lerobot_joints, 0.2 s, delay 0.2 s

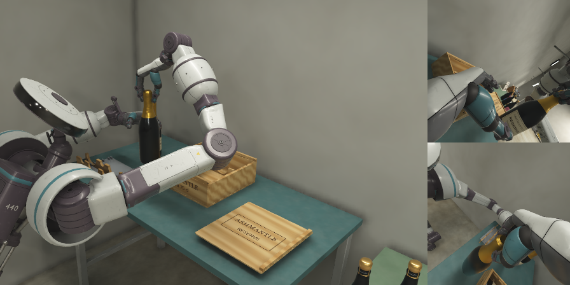R joints 137 22 -52 90 121 -96 -23, 598 59 463, 1 2 -100, -30 95 1, 22, tips 22 36 153, 30 83 155, 6 73 151. L joints 85 61 -38 99 153 -59 20, 687 209 282, -51 -86 0, -86 51 0, 108, tips 21 6 153, 30 -123 155, 6 -122 155. Torso joints 278. Base. Camera -406 -1176 930, 69 61 -38, 67 -74 4
{"right_j1.pos": 136.9, "right_j2.pos": 21.8, "right_j3.pos": -52.4, "right_j4.pos": 90.5, "right_j5.pos": 121.1, "right_j6.pos": -96.4, "right_j7.pos": -23.3, "right_grip.pos": 19, "right_thumb_x.pos": 22.3, "right_thumb_y.pos": 35.6, "right_thumb_z.pos": 153.1, "right_index_x.pos": 29.8, "right_index_y.pos": 82.9, "right_index_z.pos": 155.4, "right_middle_x.pos": 6.4, "right_middle_y.pos": 73.4, "right_middle_z.pos": 151.3, "left_j1.pos": 85.3, "left_j2.pos": 61.3, "left_j3.pos": -37.7, "left_j4.pos": 99.5, "left_j5.pos": 152.6, "left_j6.pos": -58.6, "left_j7.pos": 20.0, "left_grip.pos": 91, "left_thumb_x.pos": 21.1, "left_thumb_y.pos": 6.3, "left_thumb_z.pos": 153.1, "left_index_x.pos": 30.4, "left_index_y.pos": -122.5, "left_index_z.pos": 154.9, "left_middle_x.pos": 5.7, "left_middle_y.pos": -121.8, "left_middle_z.pos": 154.6, "t1.pos": 277.9, "forward.pos": 0.0, "left.pos": 0.0, "turn_left.pos": 0.0}

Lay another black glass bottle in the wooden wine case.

{"right_j1.pos": 135.0, "right_j2.pos": 18.5, "right_j3.pos": -51.2, "right_j4.pos": 86.8, "right_j5.pos": 125.3, "right_j6.pos": -102.5, "right_j7.pos": -34.9, "right_grip.pos": 6, "right_thumb_x.pos": 25.8, "right_thumb_y.pos": 58.8, "right_thumb_z.pos": 146.0, "right_index_x.pos": 29.2, "right_index_y.pos": 61.7, "right_index_z.pos": 148.8, "right_middle_x.pos": 6.5, "right_middle_y.pos": 71.7, "right_middle_z.pos": 150.5, "left_j1.pos": 79.8, "left_j2.pos": 58.6, "left_j3.pos": -32.3, "left_j4.pos": 109.0, "left_j5.pos": 145.0, "left_j6.pos": -51.9, "left_j7.pos": 27.2, "left_grip.pos": 91, "left_thumb_x.pos": 21.2, "left_thumb_y.pos": 6.2, "left_thumb_z.pos": 153.1, "left_index_x.pos": 30.3, "left_index_y.pos": -122.5, "left_index_z.pos": 154.9, "left_middle_x.pos": 5.8, "left_middle_y.pos": -122.0, "left_middle_z.pos": 154.6, "t1.pos": 278.8, "forward.pos": 0.1, "left.pos": 0.1, "turn_left.pos": 0.0}
